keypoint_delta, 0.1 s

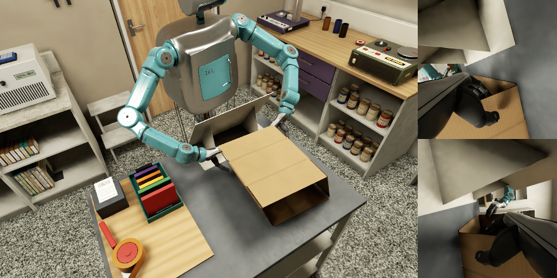R 30 896 763, 64 71 -29, 66 -32 69, 32, tips 15 23 124, 22 70 125, 4 70 126. L 284 896 884, 23 58 -78, 95 -31 5, 32, tips 15 -24 124, 21 -71 125, 4 -70 125. Base. Camera 972, -5 69 72, 100 7 0

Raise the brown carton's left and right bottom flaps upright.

R500500500506497506494503493t500504500i500495500m500494500 L500500500492503500508498500t500496500i500504500m500505500 B500500500
